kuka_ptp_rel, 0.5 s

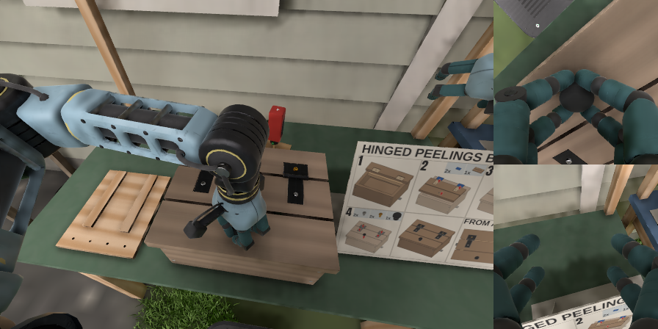R joints 69 68 -42 118 53 -89 140, 557 -343 362, 77 -18 -62, -22 -98 1, 65, tips 19 -41 131, 19 41 131, -19 41 131, -19 -41 131. L joints 96 31 -87 129 -82 91 148, 305 46 188, -1 0 -100, 64 77 -1, 0, tips 20 7 128, 19 -9 129, -19 -10 129, -19 12 130. Torso joints 675. Base. Head 8 49. Camera 130 9 580, 65 9 -76, 14 -99 0

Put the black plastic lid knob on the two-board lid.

R: PTP_REL {A1 -0.02, A2 0.09, A3 0.04, A4 0.09, A5 0.05, A6 0.00, A7 0.03}
R: GRIP(66.0)
L: PTP_REL {A1 -0.36, A2 -0.23, A3 -0.49, A4 0.06, A5 -0.69, A6 -0.35, A7 0.23}
